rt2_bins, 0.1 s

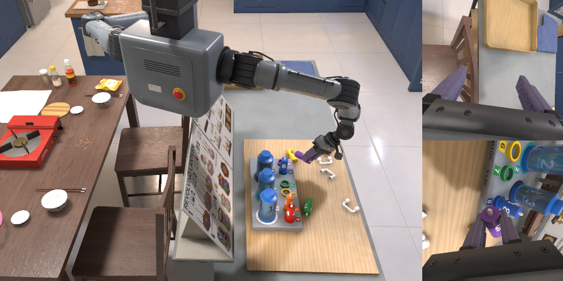R 271 -463 129, -28 59 -76, -64 47 61, 28. L 609 327 329, 52 -22 -83, 19 -91 36, 94. Base. Camera -1018 -620 1304, 68 33 -65, 42 -91 -2

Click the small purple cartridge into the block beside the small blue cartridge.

0 129 136 132 122 152 102 255 128 128 128 128 128 128 0 128 128 128
